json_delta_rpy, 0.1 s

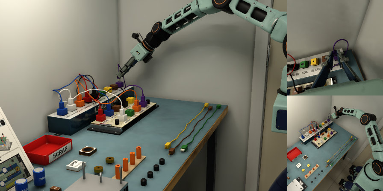R 815 -298 132, 71 0 -71, 1 -100 0, 16. Base. Camera 20 1166 479, 41 -87 -27, -91 -42 -1

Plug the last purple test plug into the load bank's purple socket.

{"arm": {"position": {"x": 0.9, "y": -0.2, "z": -3.0}, "grip": 0.00}}
